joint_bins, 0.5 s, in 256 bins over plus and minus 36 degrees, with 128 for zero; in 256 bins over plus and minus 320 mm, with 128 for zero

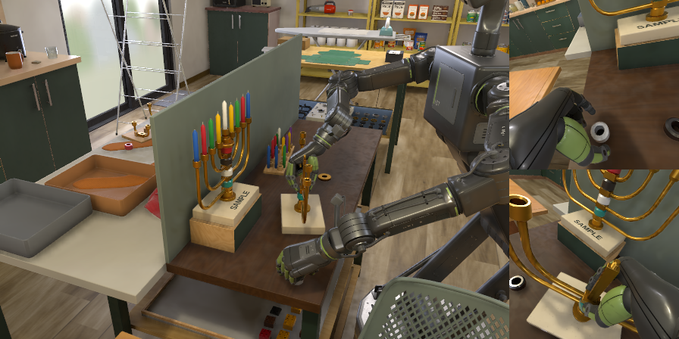R joints 75 10 -90 89 -142 67 -83, 524 108 923, 0 33 -94, 100 -3 -1, 16, tips 15 30 124, 24 60 125, 7 60 125, -10 43 56, -22 41 51. L joints 73 62 -99 67 124 -27 -10, 571 401 854, 0 -38 -93, -100 0 0, 37, tips 15 -11 124, 15 -82 126, 6 -43 74, -10 -41 66, -22 -40 59. Torso joints 451. Base. Camera 693 1225 1542, -2 -89 -45, -100 2 0

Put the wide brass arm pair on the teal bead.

128 128 128 128 128 128 128 45 127 120 130 129 133 130 128 132 129 128 128 128 128 128 128 121 126 132 125 131 131 122 47 128 123 128 128 133 128 128 128 128 128 128 128 128 128 128 128 128 128 128
